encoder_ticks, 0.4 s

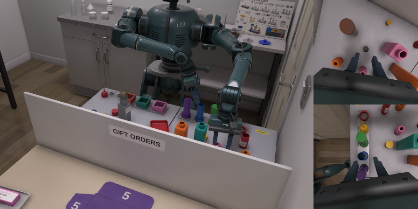R joints 98 -8 -97 75 -76 63 -13, 413 203 135, -2 37 -93, 100 6 1, 45. L joints 95 28 -107 40 -78 73 12, 667 326 93, 19 0 -98, 2 -100 0, 38. Torso joints 397. Base. Camera 1479 262 795, -81 -18 -56, -24 97 3
3164,1960,948,2896,1188,2769,1896,45,3124,2372,825,2508,1161,2875,2184,38,397,0,0,2048

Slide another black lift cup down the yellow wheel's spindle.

3196,2112,951,2964,1191,2786,1948,45,3067,2336,833,2434,1160,2826,2152,38,397,0,0,2048
